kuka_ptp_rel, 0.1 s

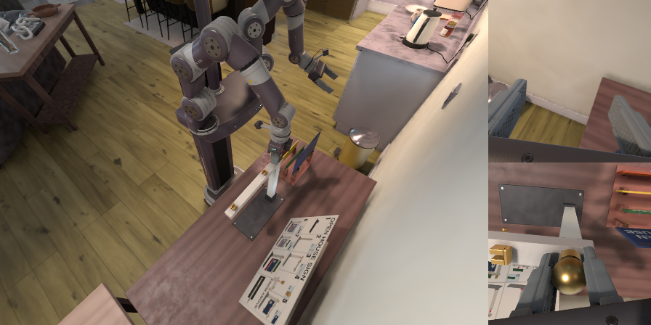R joints -13 0 40 100 2 40 -4, 381 -111 380, -1 2 -100, -26 97 2, 33. L joints 54 -15 53 129 141 50 2, 346 399 423, 81 30 -50, 29 -95 -10, 94. Torso joints 850. Base. Camera 630 -577 1071, -39 43 -81, 76 65 -2

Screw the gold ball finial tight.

R: PTP_REL {A1 0.00, A2 0.12, A3 -0.17, A4 0.10, A5 0.03, A6 -0.08, A7 12.56}
R: GRIP(22.7)
